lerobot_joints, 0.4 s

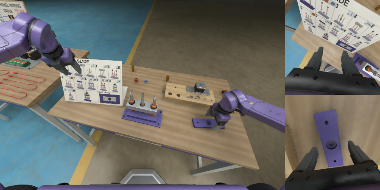R joints 133 82 30 114 63 86 97, 421 -404 48, 0 0 -100, -100 4 0, 82. L joints 148 57 46 101 77 94 16, 545 331 315, 34 6 -94, 18 -98 0, 51. Torso joints 684. Base. Head 0 50. Camera 127 0 636, 64 0 -77, 0 -100 0
{"right_j1.pos": 133.4, "right_j2.pos": 81.9, "right_j3.pos": 29.9, "right_j4.pos": 113.6, "right_j5.pos": 63.1, "right_j6.pos": 86.0, "right_j7.pos": 96.5, "right_grip.pos": 88, "left_j1.pos": 147.8, "left_j2.pos": 56.8, "left_j3.pos": 46.2, "left_j4.pos": 100.6, "left_j5.pos": 76.7, "left_j6.pos": 94.0, "left_j7.pos": 15.8, "left_grip.pos": 54, "t1.pos": 684.4, "forward.pos": 0.0, "left.pos": 0.0, "turn_left.pos": 0.0, "pan.pos": -0.1, "tilt.pos": 50.0}

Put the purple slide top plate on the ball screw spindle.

{"right_j1.pos": 128.0, "right_j2.pos": 78.8, "right_j3.pos": 29.9, "right_j4.pos": 111.0, "right_j5.pos": 66.5, "right_j6.pos": 78.3, "right_j7.pos": 99.6, "right_grip.pos": 88, "left_j1.pos": 147.8, "left_j2.pos": 56.9, "left_j3.pos": 46.2, "left_j4.pos": 100.7, "left_j5.pos": 76.7, "left_j6.pos": 94.0, "left_j7.pos": 15.8, "left_grip.pos": 54, "t1.pos": 684.4, "forward.pos": 0.1, "left.pos": 0.0, "turn_left.pos": 0.0, "pan.pos": -0.1, "tilt.pos": 50.0}
